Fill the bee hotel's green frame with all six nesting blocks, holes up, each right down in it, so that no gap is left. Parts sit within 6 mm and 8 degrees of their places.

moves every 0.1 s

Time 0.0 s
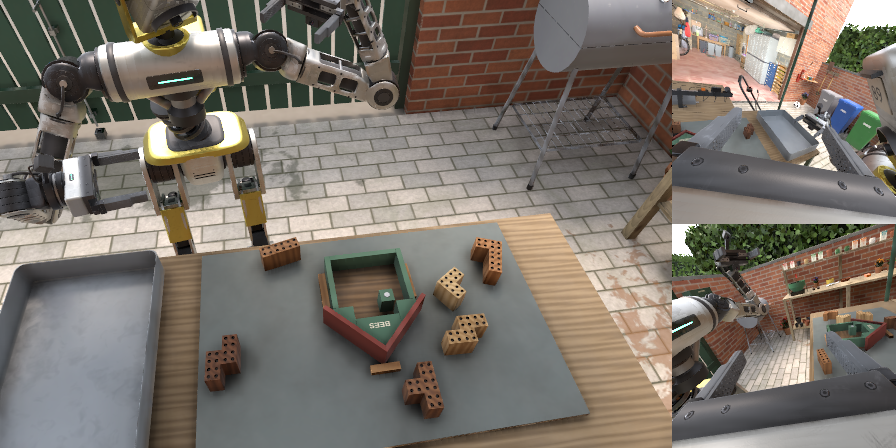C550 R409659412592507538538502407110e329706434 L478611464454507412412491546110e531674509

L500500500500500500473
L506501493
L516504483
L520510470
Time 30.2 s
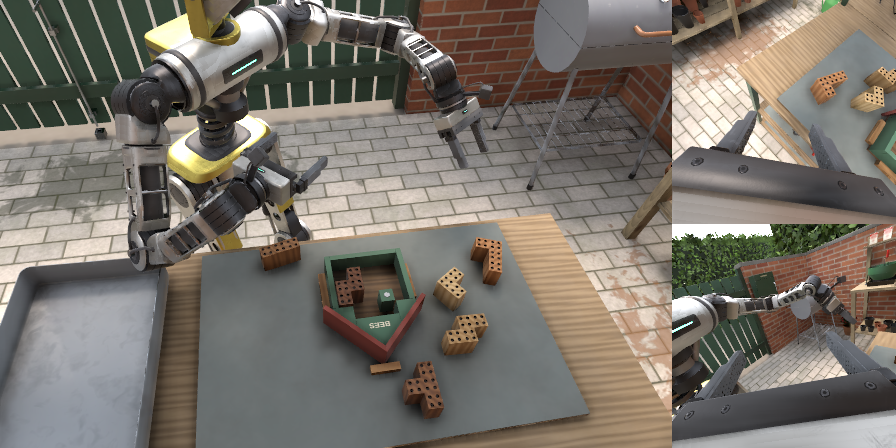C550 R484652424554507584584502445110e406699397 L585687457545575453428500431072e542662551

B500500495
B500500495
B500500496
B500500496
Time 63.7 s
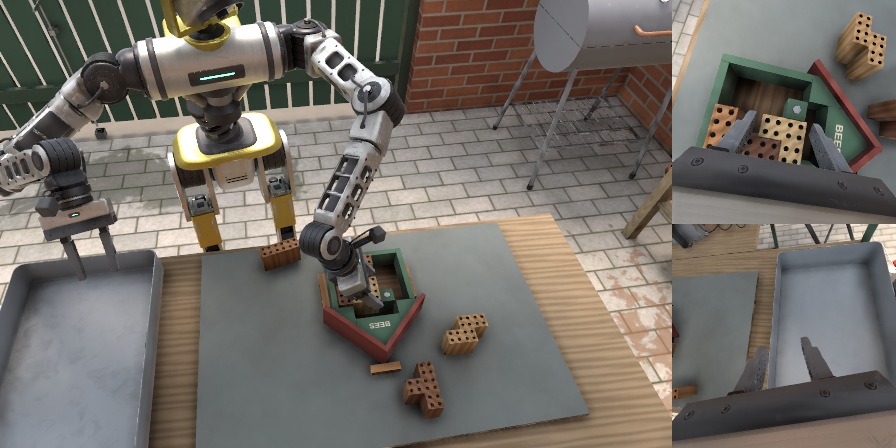C550 R394681369524577441407500462045e325676429 L524711382551586508515500401073e522636438

L499485501499501500500
L493476504499507500500
L486473508500514500500
L478476512501520499500
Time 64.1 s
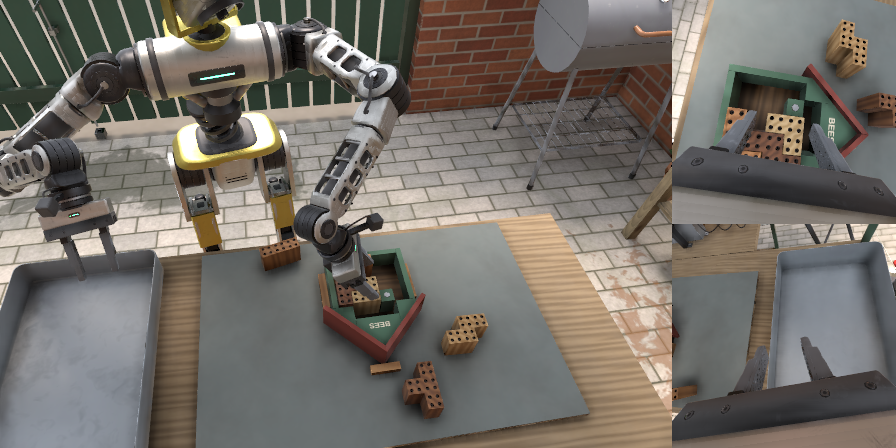C550 R394681369524577441407500462045e325676429 L522704383552586504508499400073e525629440

L471484517500524498500
L467492519500525498500
L466496520500524499500e501484506
L465499519500525499500
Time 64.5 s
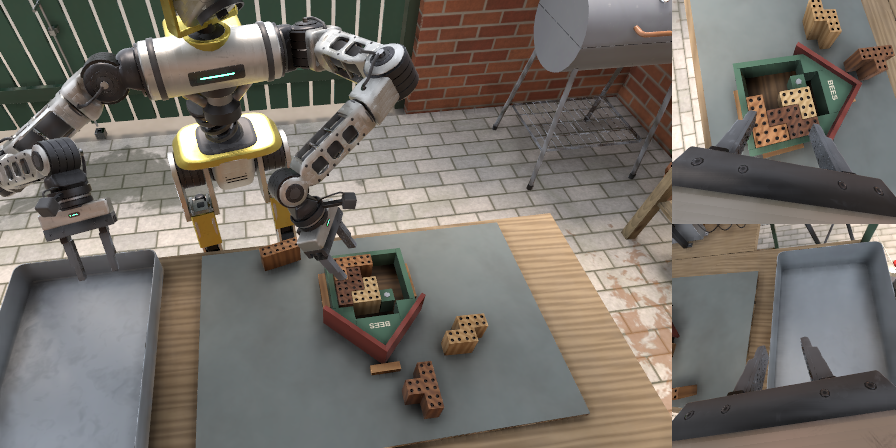C550 R394681369524577441407500462045e325676429 L509698389552584486474500403073e527621444

L465501520500525499500
L464502520500525499500
L464502520500524499500
L463502520499524499500
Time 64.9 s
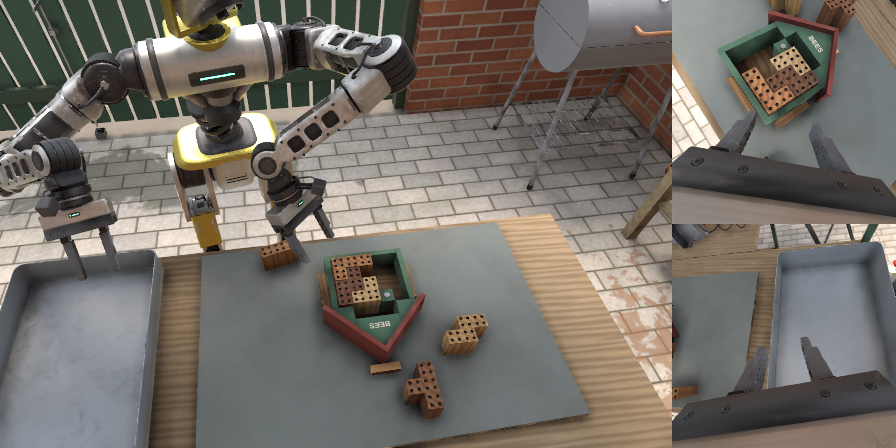C550 R394681369524577441407500462045e325676429 L492698399543583465437500422073e525618444

L464502520499525499500
L464501520499525500500e489495496
L464501520500524500500e488494495
L471502517500519500500
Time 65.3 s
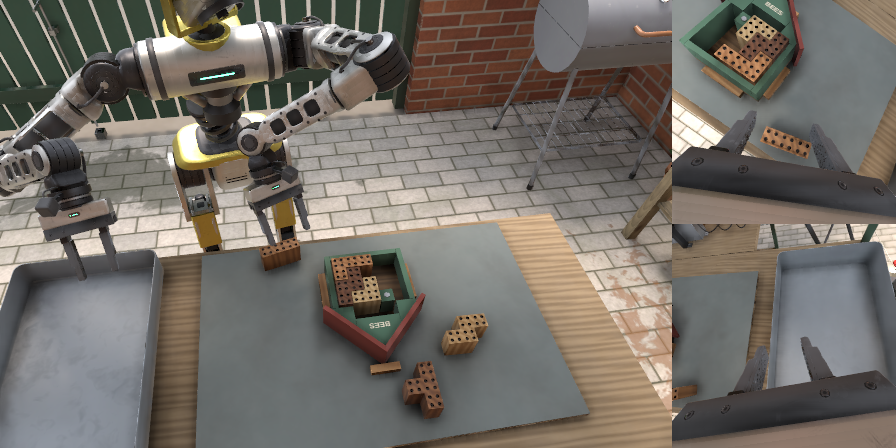C550 R394681369524577441407500462045e325675429 L478699406530582452416500446073e521616442

L480502511500513500500
L490501505500507500500
L497500502
hold
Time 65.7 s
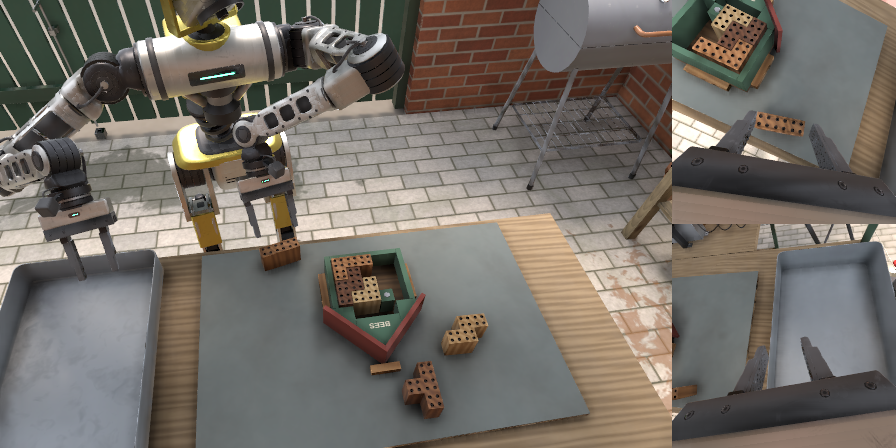C550 R394681369524577441407500462045e325675429 L470699410522582447408500462073e519616441

hold
L502508497500500500537
L502516494
L502521493
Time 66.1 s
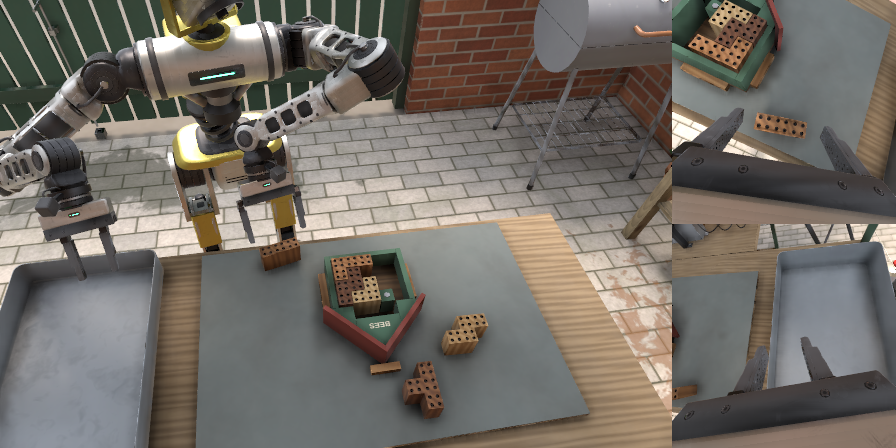C550 R394681369524577441407500462045e325675429 L471702409522582447408500462110e519618440

L502521495
L502517497e497510496
L501513499e495507496
L500510499
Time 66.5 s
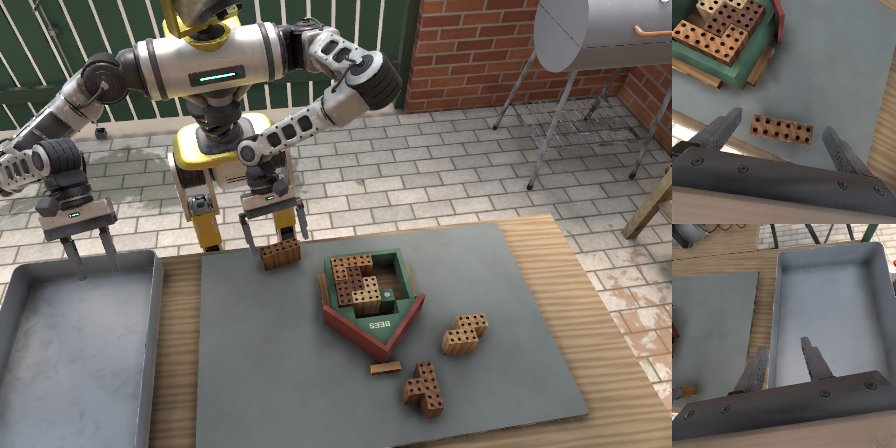C550 R394681369524577441407500462045e325676429 L472710408522582447408500462110e518623438

L500508500
L500506500
L500504500
hold
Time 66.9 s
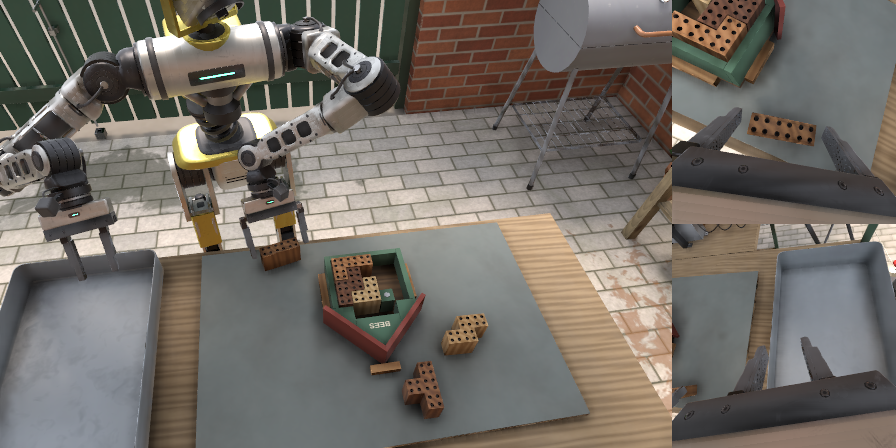C550 R394681369524577441407500462045e325675429 L472713408522582447408500462110e518625437

hold
hold
L500500500500499500460
L500500500500499500460
L500500500500500500460
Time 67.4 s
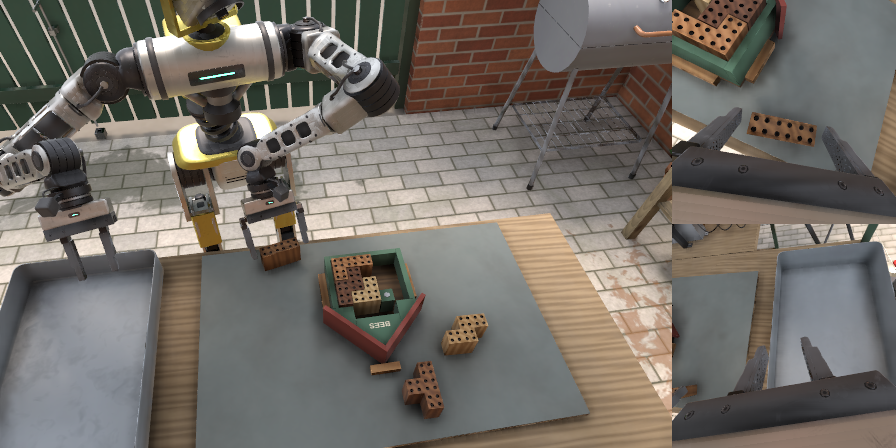C550 R394681369524577441407500462045e325675429 L472713407522582447408500461109e518626437

hold
L500500500500500500460
L500500500500500500490
L500496500500500500490
L500489500500500500490
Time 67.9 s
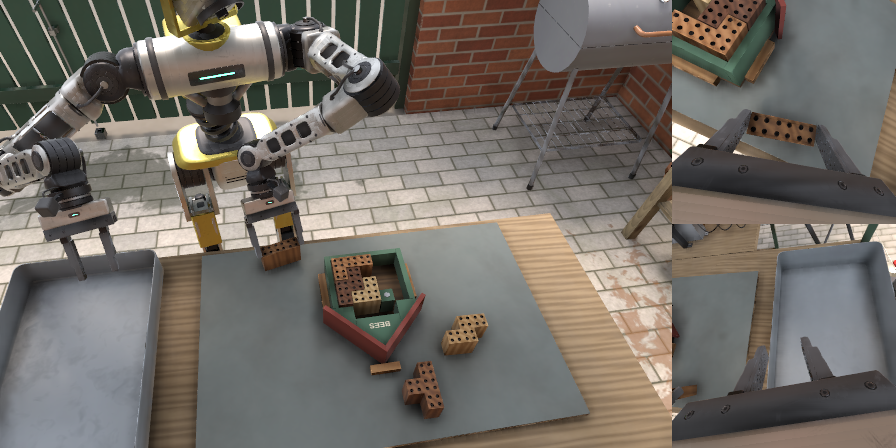C550 R394681369524577441407500462045e325675429 L472712408522582447408500461088e518625437

L502477499500501500500
L504464497500503500500e512472516
L511458492500504500500e518467523
L519459484500504500500e525471529
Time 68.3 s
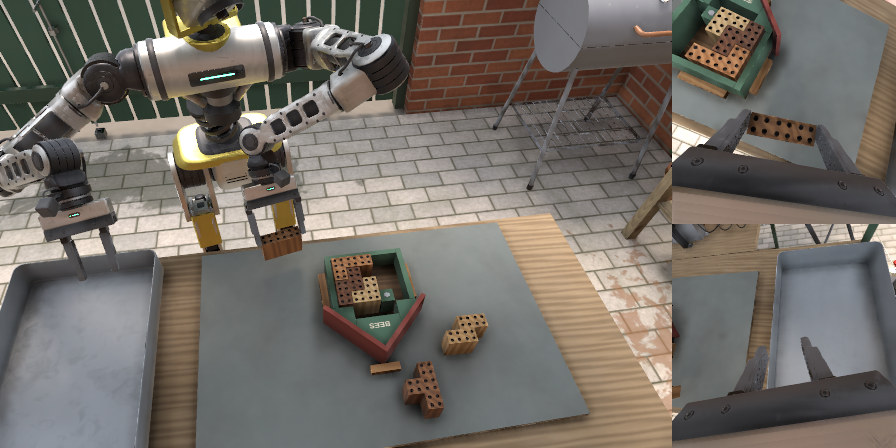C550 R394681369525577441407500462045e325676429 L473701407521582447407500464088e523615444

L528466478500504500500e529480531
R500500500 L535475473500505500500e529491530
L539484470499505500500e527498527
L540492469499504500500e524504522
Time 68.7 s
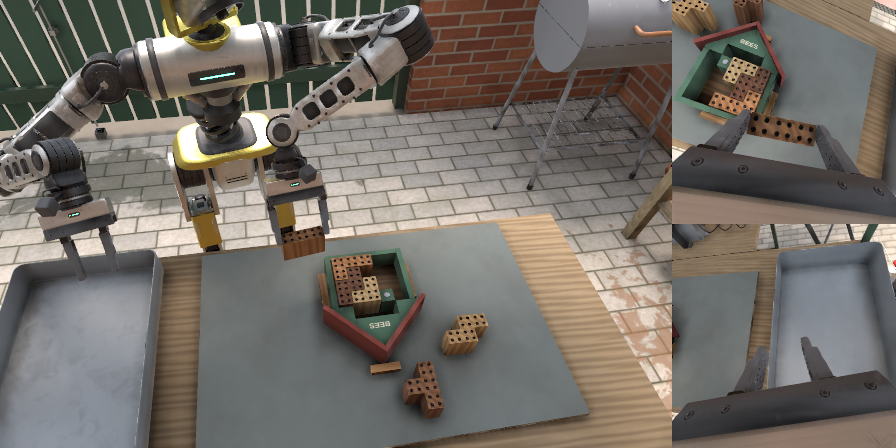C550 R394681369524577441407500462045e325676429 L486688397517582446405500470088e535610457

L541497469500504500500e519507517
L541499468500505500500e515508513
L541499468499505499500e515515510
L541500469499504499500e515520507
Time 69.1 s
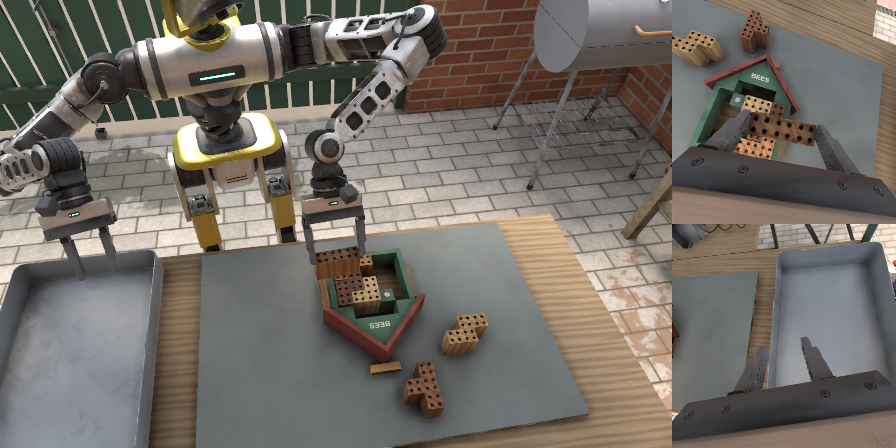C550 R394681369524577441407500462045e325676429 L503687383513582444403499477088e542614463

L540503470500504500500
L539505470500505500500
L531509476
L519514486500502499500
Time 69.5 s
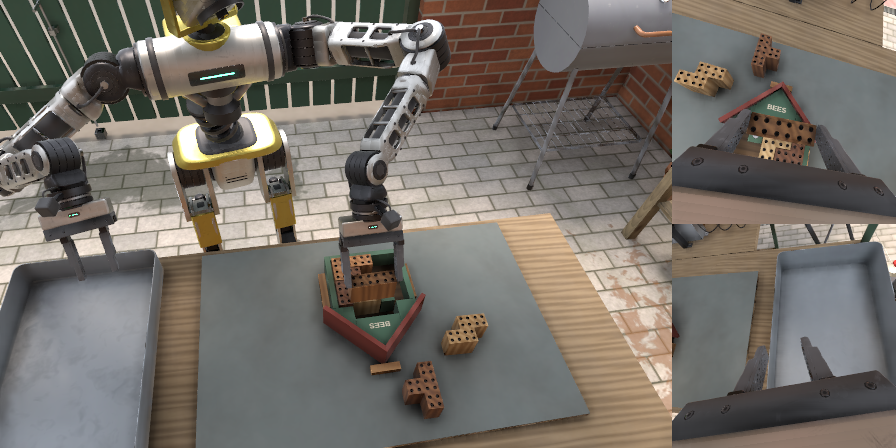C550 R394681369524577441407500462045e325675429 L522689370509582444401499483088e545621463

L508515494
L502511498499501500500
L500506500
L500502500500500500500
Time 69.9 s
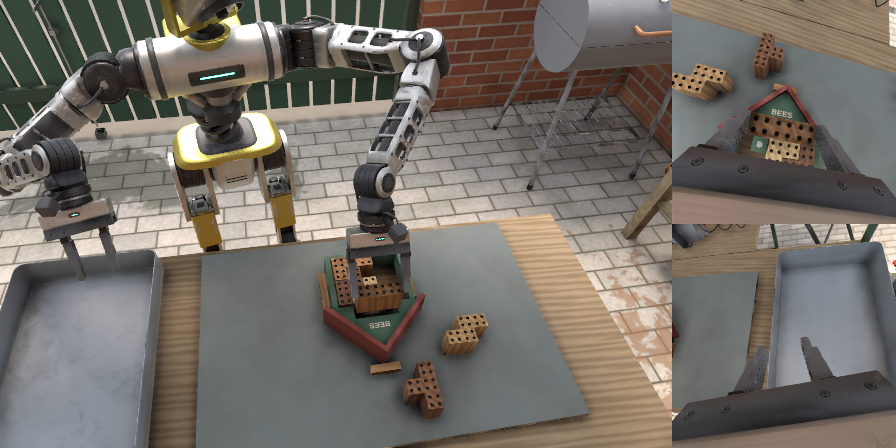C550 R394681369524577441407500462045e325675429 L524694368509582443401500484088e546624462

hold
L499500500
hold
L499501501
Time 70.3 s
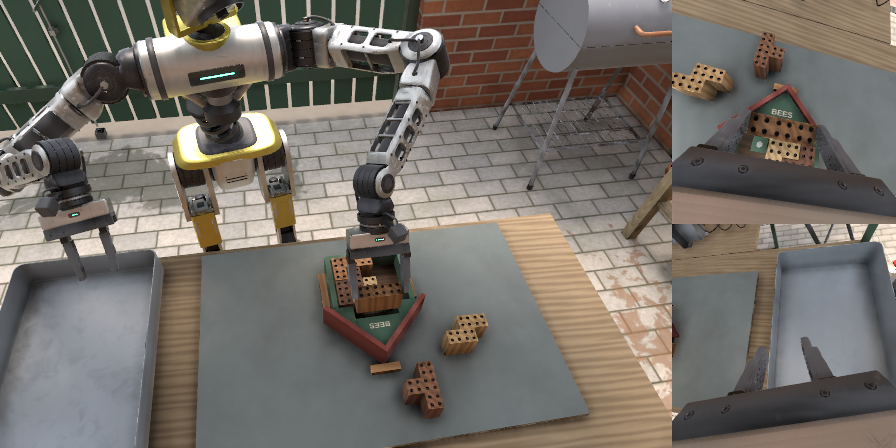C550 R394681369524577441407500462045e325675429 L524694368509582443401500484088e545624462

L499502501
L499505500
L500507500
L500512500
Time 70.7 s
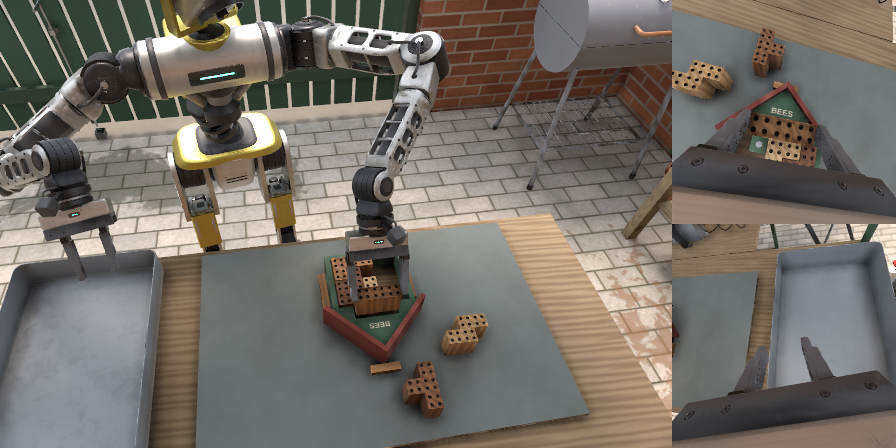C550 R394681369524577441407500462045e325675429 L524697368509582443401500484088e545625461

L500516500
L500520500e501514497
L500522500e501516497
L500521500e501515498
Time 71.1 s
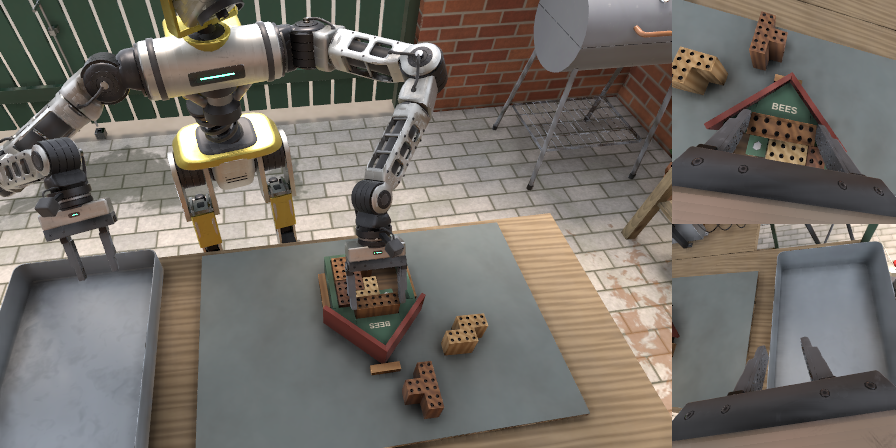C550 R394681369524577441407500462045e325676429 L524706368509582443401500484088e546630460

L500517500e499511496
L500512500
L500508500
L500504500
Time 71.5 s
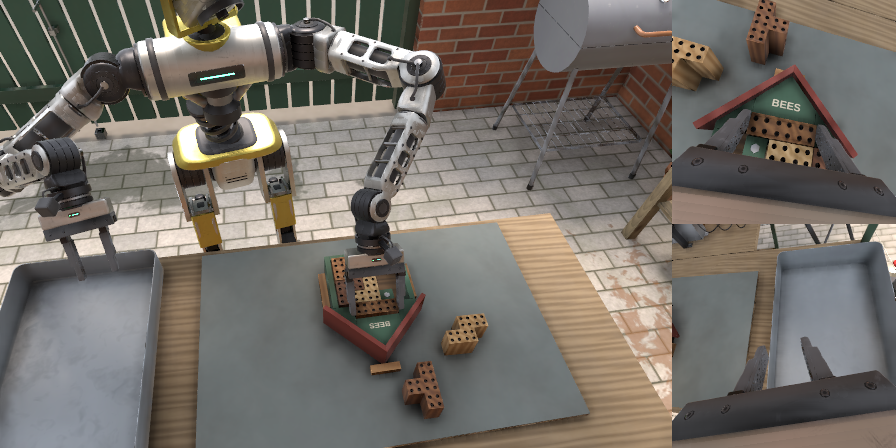C550 R394681369524577441407500462045e325676429 L524710368509582443401500484088e545634459

hold
hold
L500500500500500500515
hold
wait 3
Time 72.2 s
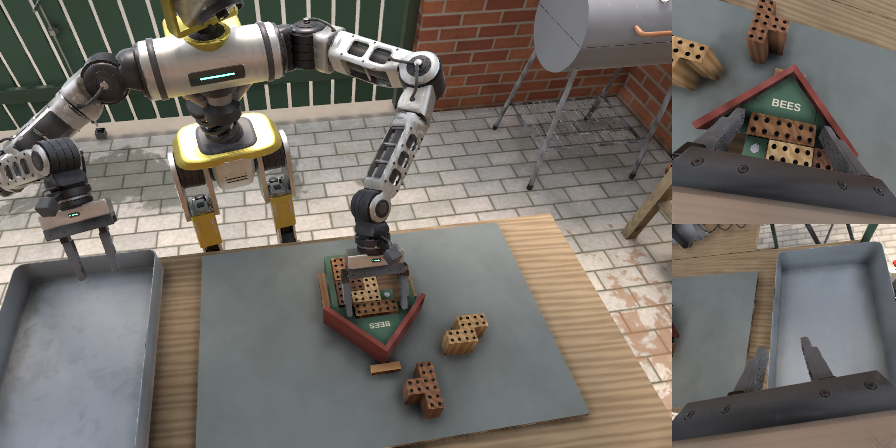C550 R394681369524577441407500462045e325676429 L524711368509582443401500484103e545634459

hold
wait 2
L500489501
L500476501
L500463500
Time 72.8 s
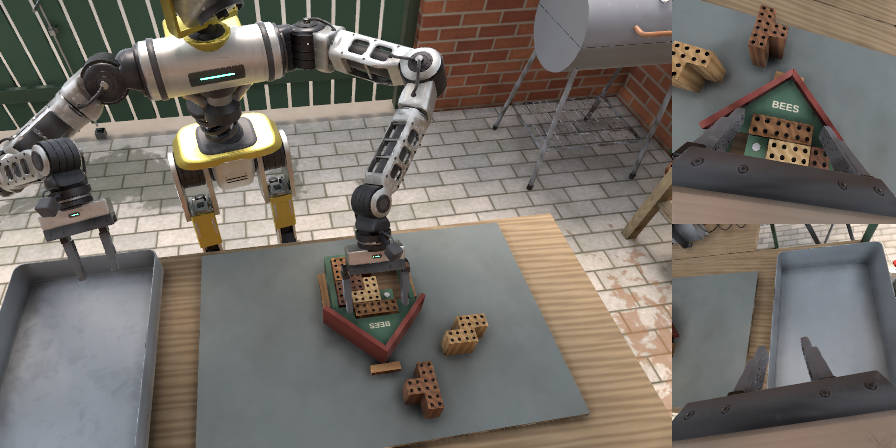C550 R394681369524577441407500462045e325676429 L524706368509582443401500484103e546632460

L499460500
L500473500
L500491500
hold
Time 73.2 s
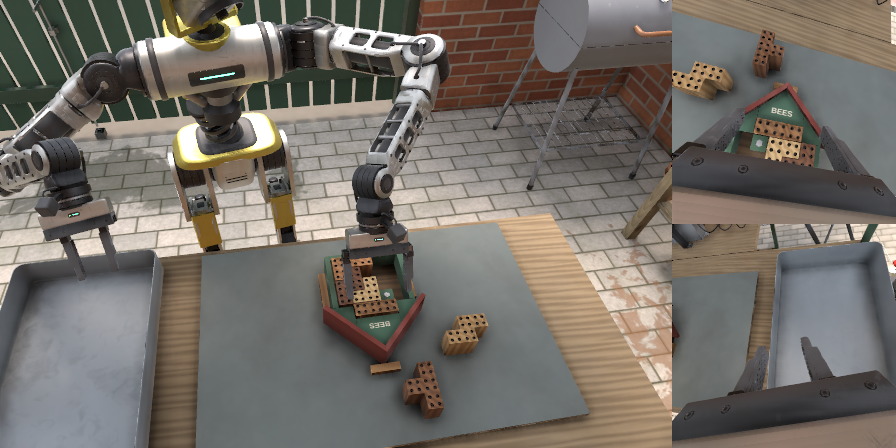C550 R394681369524577441407500462045e325676429 L524695369509582443401500484103e547627462

hold
B500500499
B500500491
B500500476
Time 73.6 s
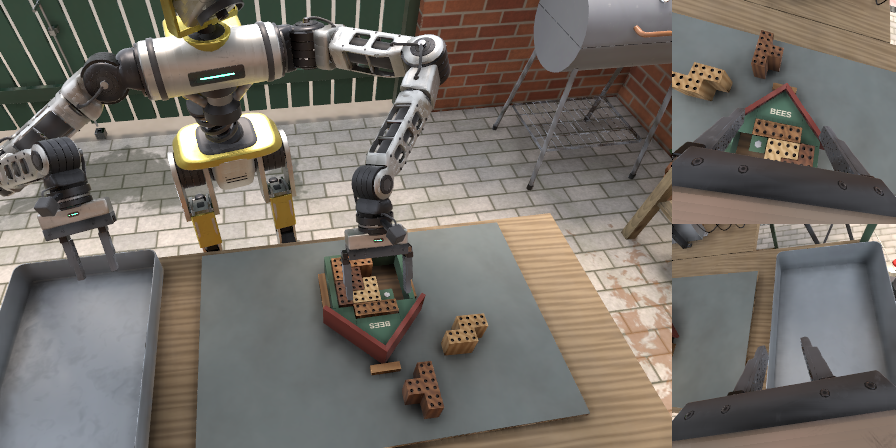C550 R393681369524577440407500463045e325676430 L523695368509582443401500485103e546627461

R499500500 L499500499 B500500458
R498500500 L498500499 B500500444
B500500436
L499500500 B500500432
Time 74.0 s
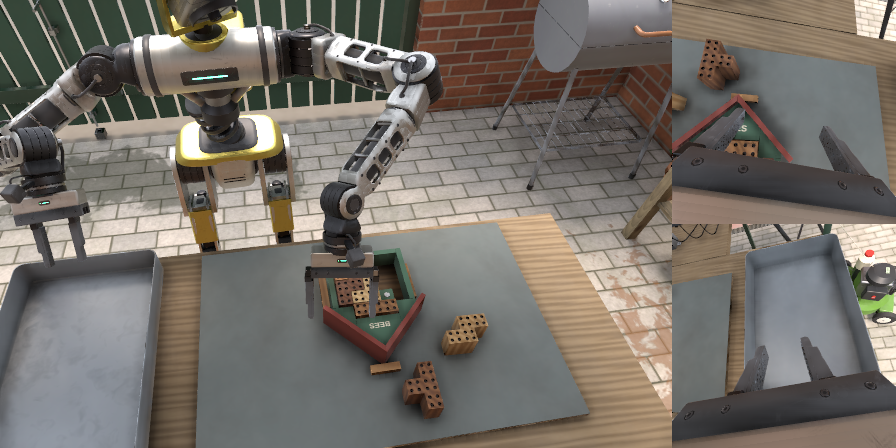C550 R374681376515577437403500478045e316675447 L502695355500582442400500500103e539627444

B500500434
B500500441
B500500453
B500500469
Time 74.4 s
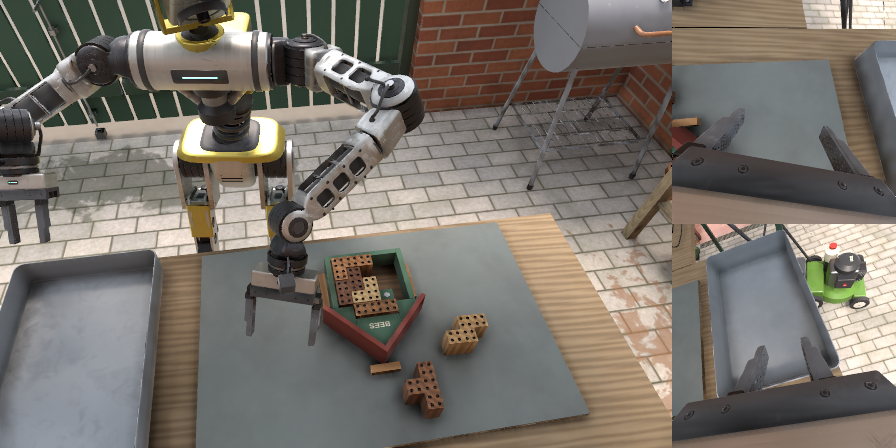C550 R353681388504577436400500495045e309675468 L475695344490582443402500518103e528627425

L502499500 B500500486
R502500499
L502500500
R500500500
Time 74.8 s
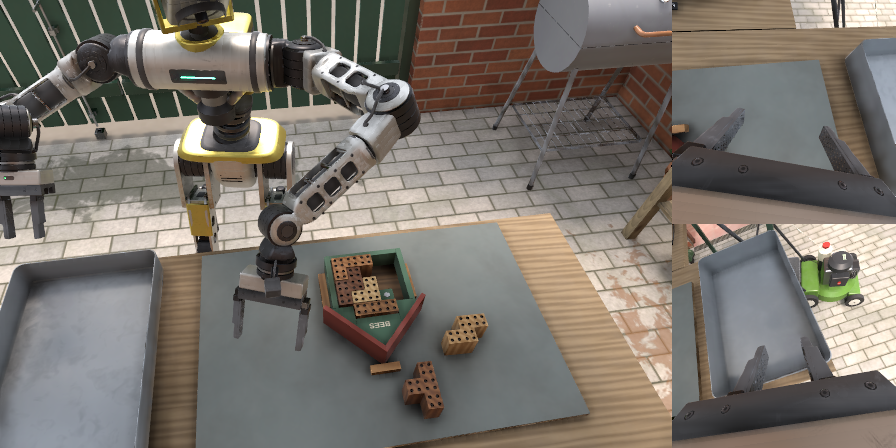C550 R351681389502577436400500497045e308676470 L472695343488582444402500520103e527627423

hold
hold
hold
L514501501500493500480
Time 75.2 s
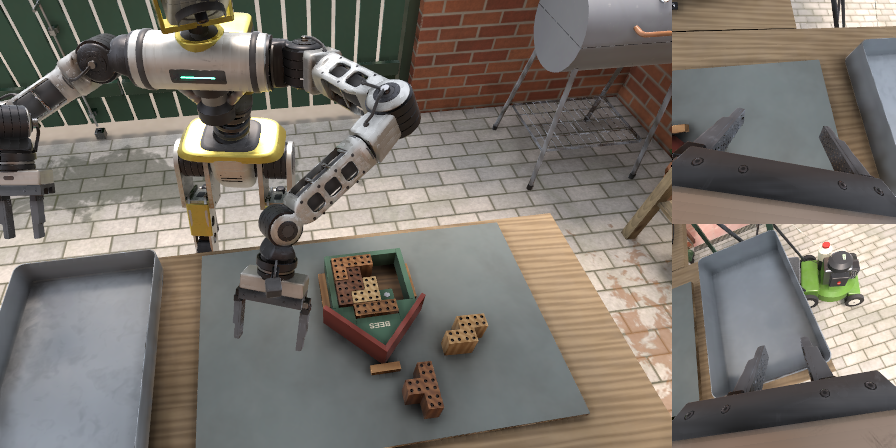C550 R351681389502577436400500497045e308676470 L472695343488582444402500520103e527627423

L528501503500484500500
L541501504500477500500
L547502505500474500500
L551503506500473500500e511500509
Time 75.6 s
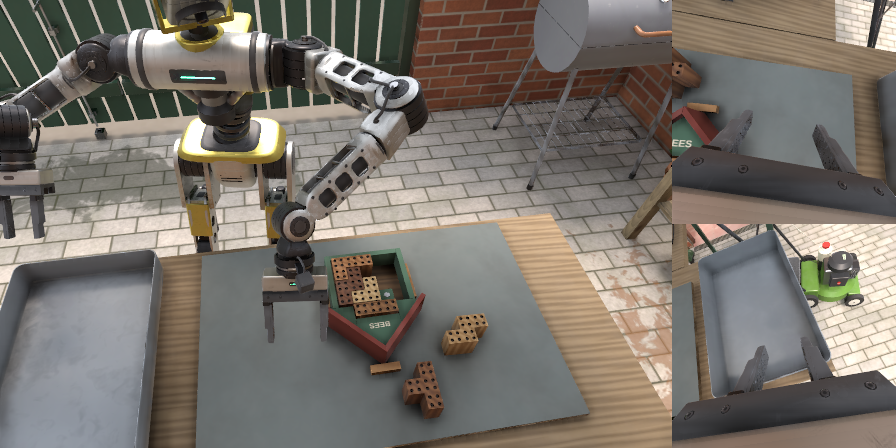C550 R351681389502577436400500497045e308676470 L488696345505582443400500490083e532628426

L551503506500472500500e509498508
L550502506500472500500
L550502507500472500500
L550503507500472500500
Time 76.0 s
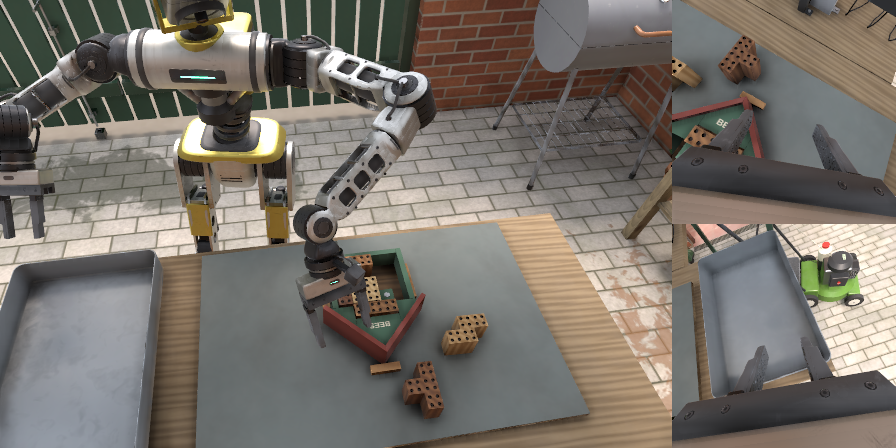C550 R351681389502577436400500497045e308675471 L510697348528582450413499451083e536628430

L550502508500472500500
L549502508501472500500e502501502
L549502508501472500500e500501500
L548502508500472499500e500503500
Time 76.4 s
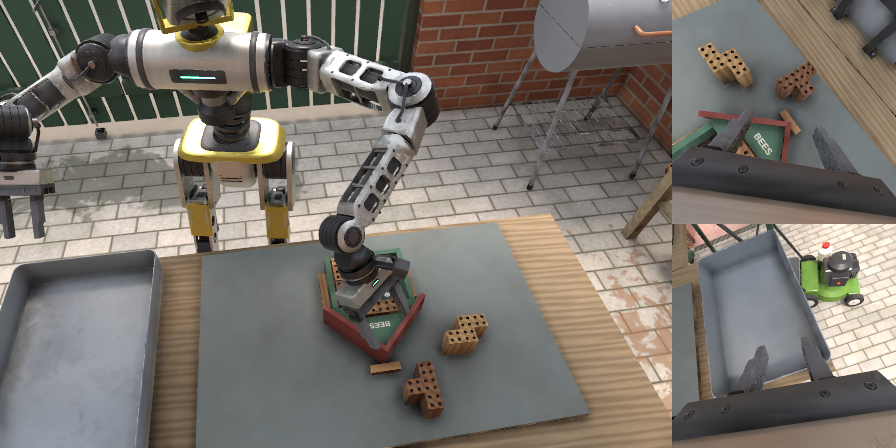C550 R351681389502577436400500497045e308676470 L531698352545582466440499420083e537629431

L549503510500472499500e500505499
L548503510500472500500e498504497
L548502509500472500500
L547502508500473500500
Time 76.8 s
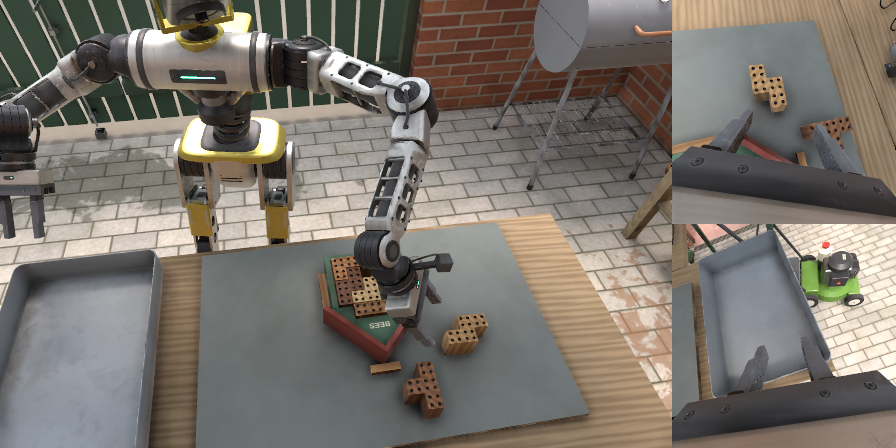C550 R351681389502577436400500497045e308675470 L552699356556582487478499402083e537631430

L544502509500474500500
L535501507500479500500
L524501505500485499500
L512500502500493499500
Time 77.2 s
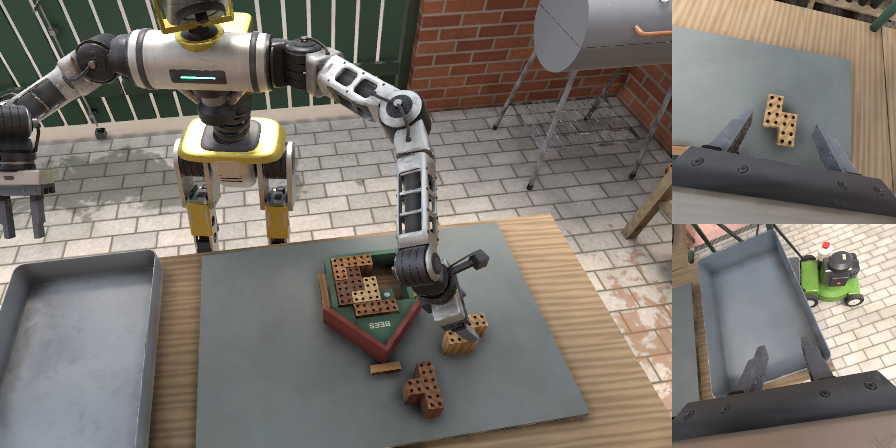C550 R351681389502577436400500497045e308675470 L566699359557582504508500400083e533636426

L504500501
L500499500500500500500
L500500500
hold
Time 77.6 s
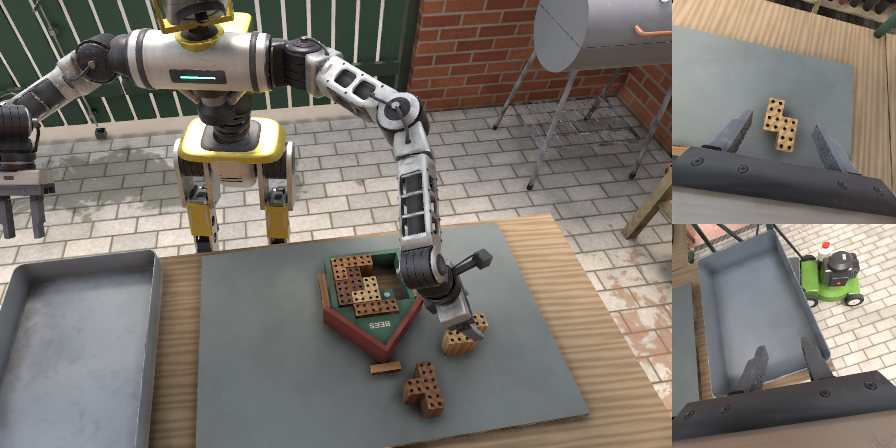C550 R351681389502577436400500497045e308675470 L568699360557582507512500401083e533636426

L501502500
L504510500
L507519500
L506524500
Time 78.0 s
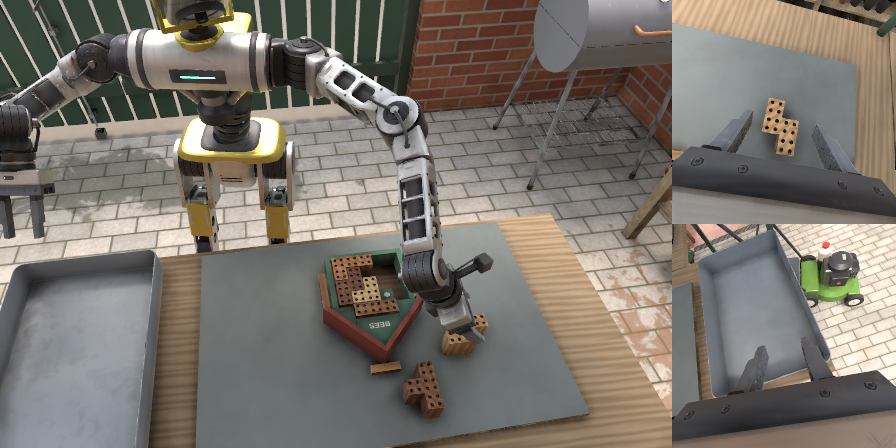C550 R351681389502577436400500497045e308675470 L569704360557582507512500401083e532638425

L505523500
L503518500
L501513500
L500508500
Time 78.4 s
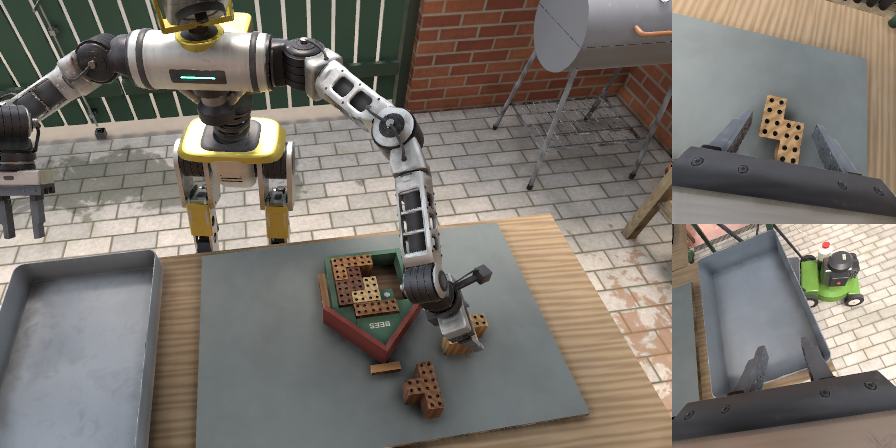C550 R351681389502577436400500497045e308675470 L571712360557582507512500401083e531643424

L499505500
L500503500
hold
L500500500
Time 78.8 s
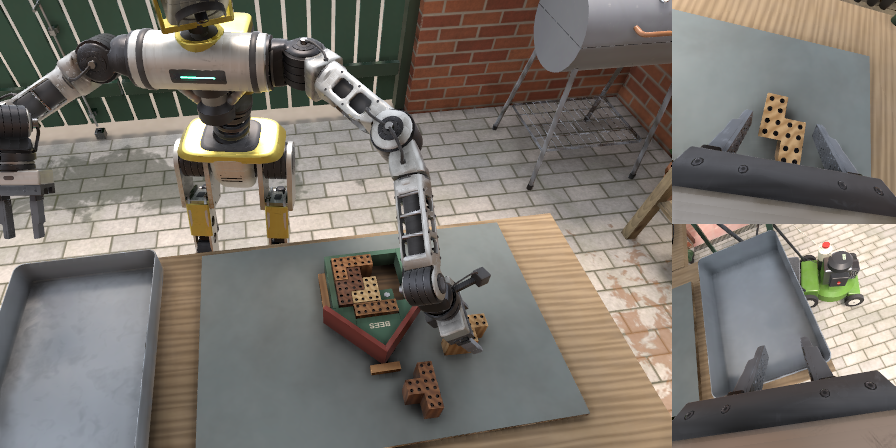C550 R351681389502577436400500497045e308675470 L571713360557582506511500401083e531644424

hold
L500500500500500500460
L500500500500500500460
L500500500500500500460
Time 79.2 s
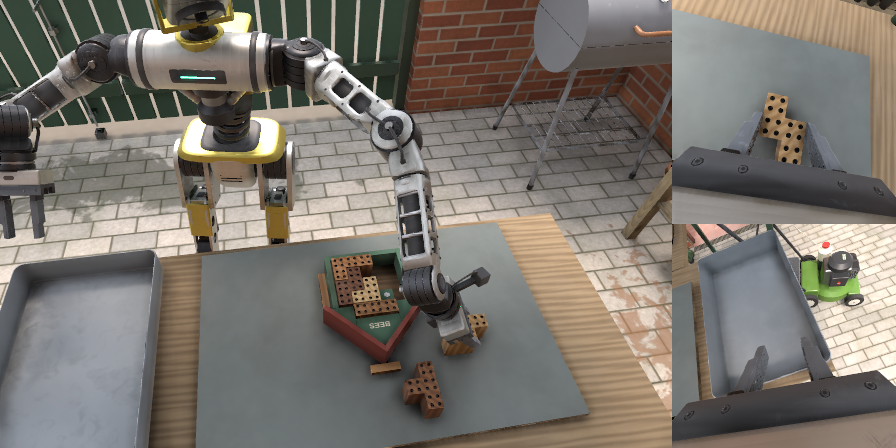C550 R351681389502577436400500497045e308675470 L571713360557582506511500401058e531644424

L500500500500500500490
L500499500500500500490
L500493500500500500490
L500483500
L497469503
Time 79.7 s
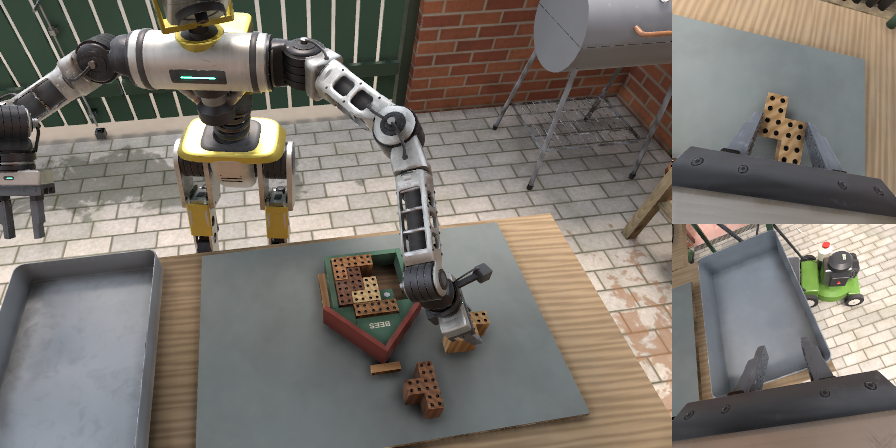C550 R351681389502577436400500497045e308675470 L571710360557582506511500401058e531642424

L493458507500499500500
L485456515
L477461522500499500500
L470471529500498500500
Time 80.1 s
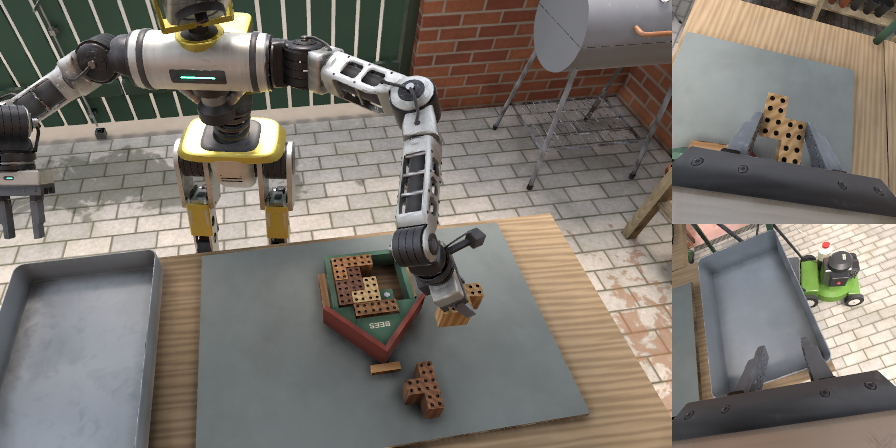C550 R351681389502577436400500497045e308675470 L563691367557582506512499401058e539631432

L465481533e515484521
L462490535e512488518
L461496536501499500500
L460499537501498500500
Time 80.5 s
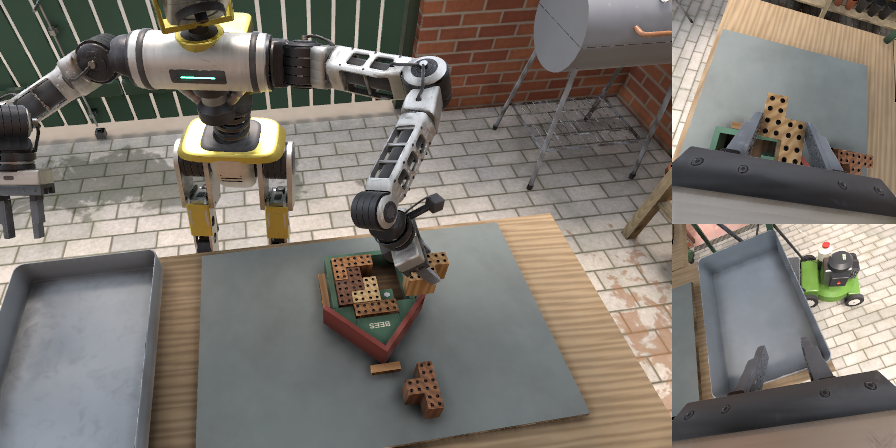C550 R351681389502577436400500497045e308676470 L547687382557582507514499401058e544626441

L460501537
L461504535
L465508532
L475514524501498501500
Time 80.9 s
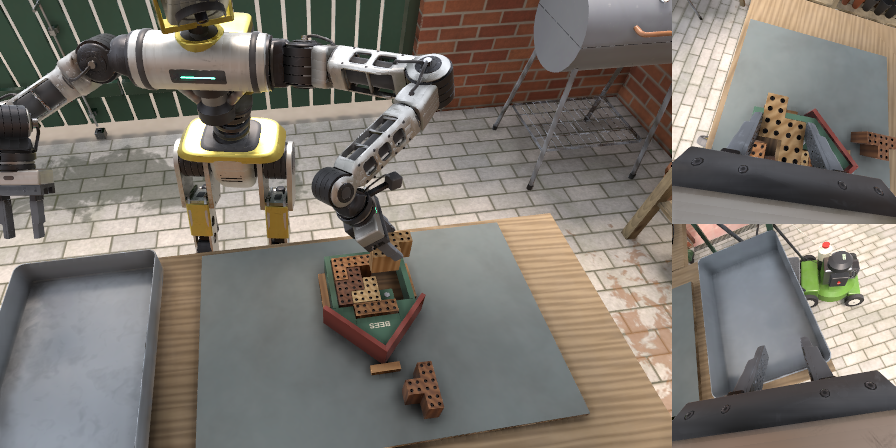C550 R351681389502577436400500497045e308676470 L531689395557582508515499401058e546627444

L486517514
L494515505
L498510501
L499505500
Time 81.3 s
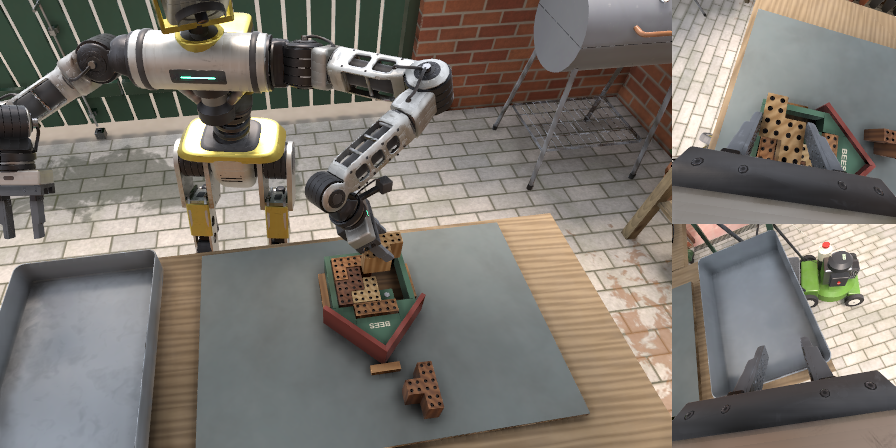C550 R351681389502577436400500497045e308676470 L529694398556582509516500401058e546628442

hold
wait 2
L500502500
L500504500
L500506500
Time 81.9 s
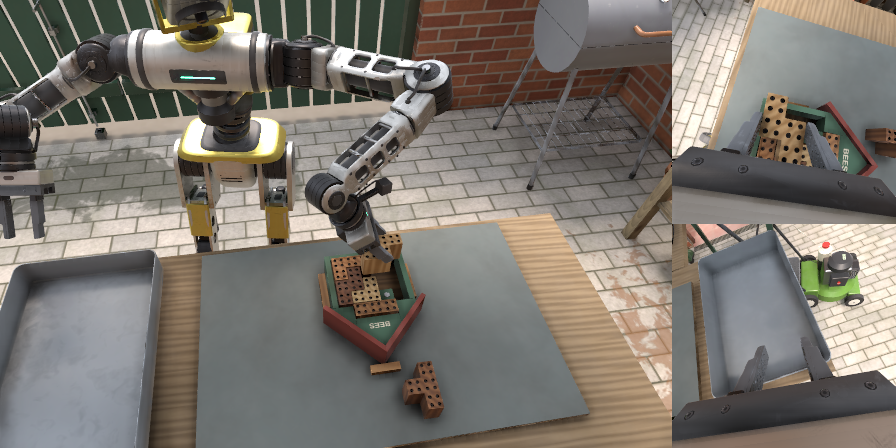C550 R351681389502577436400500497045e308676470 L529695398556582509516500401058e546629442

L500509500
L500514500e497500496
L500518500e497502495
L500520500
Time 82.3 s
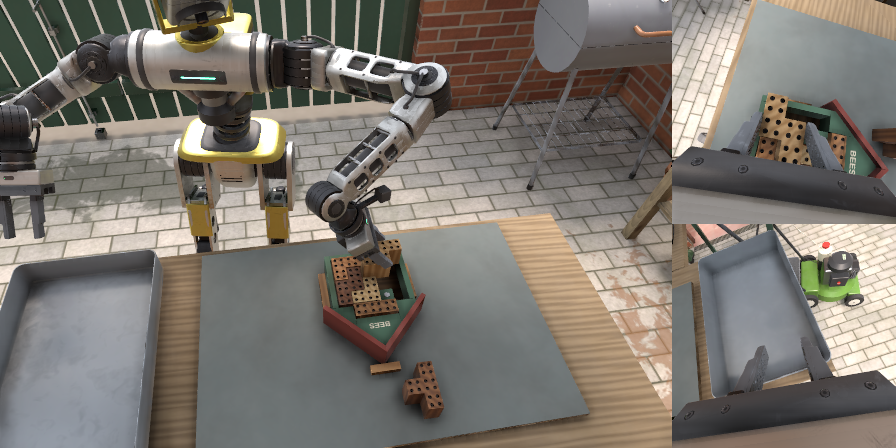C550 R351681389502577436400500497045e308676470 L529701398556582509516500401058e545630440

L500522500
L500520500
L499515500
L499510500e500508498
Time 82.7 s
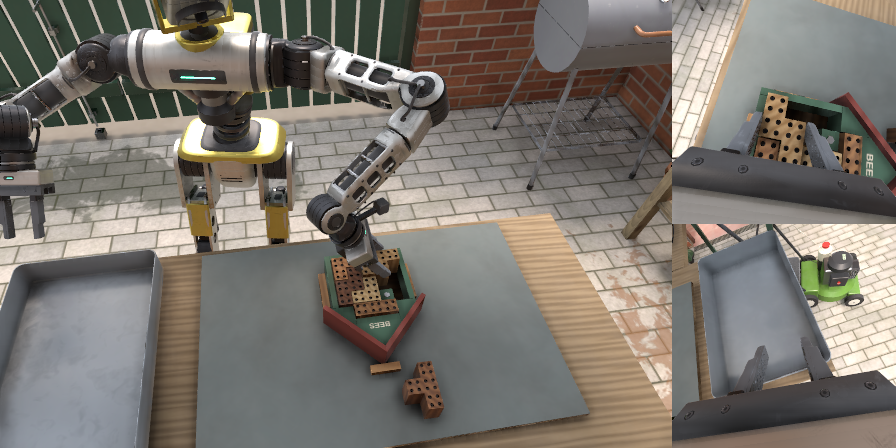C550 R351681389502577436400500497045e308675470 L529710398556582509516500401058e544633438

L500506500e501509500
Le501506501
hold
hold
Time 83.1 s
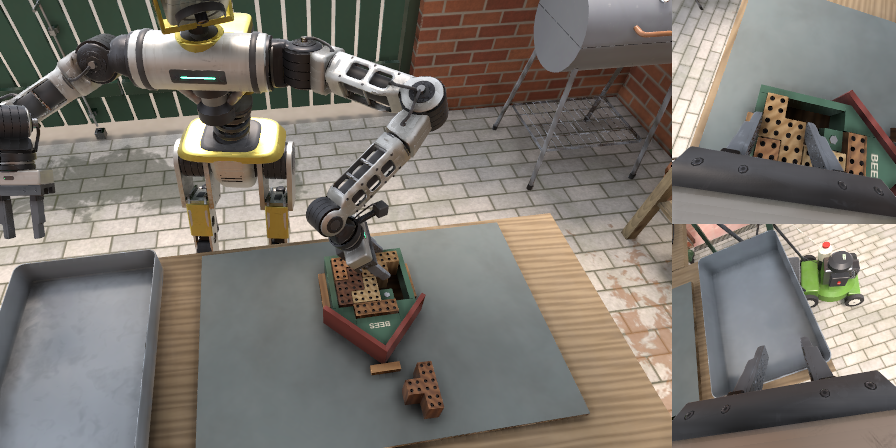C550 R351681389502577436400500497045e308676470 L529711398556582509516500401058e544635438

hold
L500500500500500500514
hold
hold
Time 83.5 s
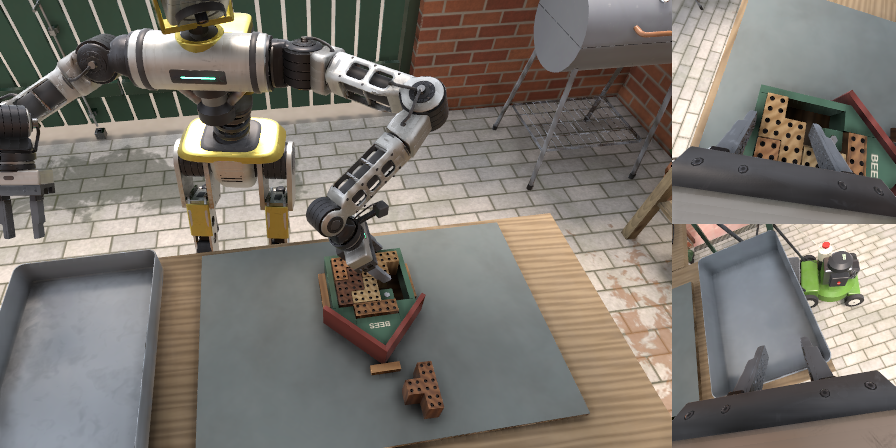C550 R351681389502577436400500497045e308676470 L529711398556582509516500401072e544635438

hold
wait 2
L500493500
L501485498500502500500
L503477490500509499500
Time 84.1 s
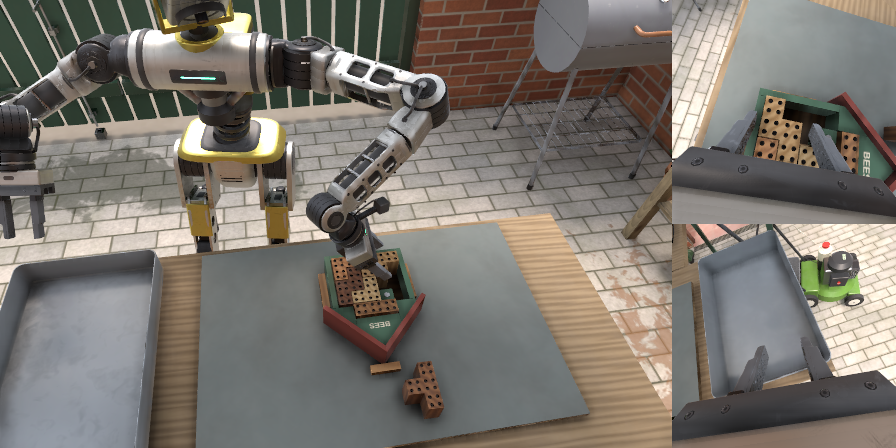C550 R351681389502577436400500497045e308676470 L529708397556582508515500401072e545634439

L506474480500516498500
L509477469500521497500
L511485462500524497500
L512492458499526497500
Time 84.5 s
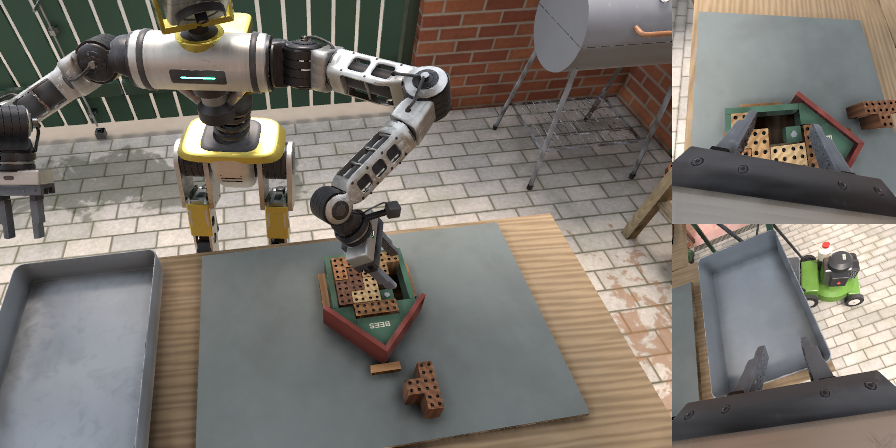C550 R351681389502577436400500497045e308676470 L532699385559580492486500401072e545631441

L512496457499527498500
L512499457499526498500
L511500457499526498500
L510501457498527498500
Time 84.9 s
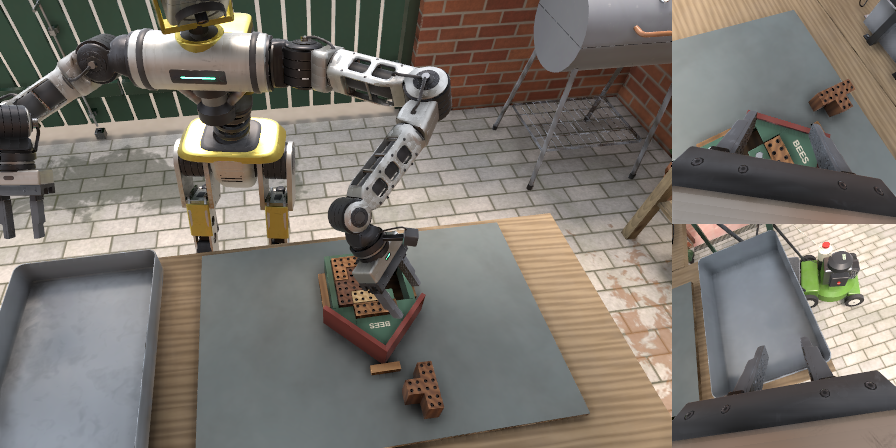C550 R351681389502577436400500497045e308676470 L538698365553578466446500416072e546632441

L510501457498527498500
L511502458497526498500
L510502458497526498500
L509502458498526499500
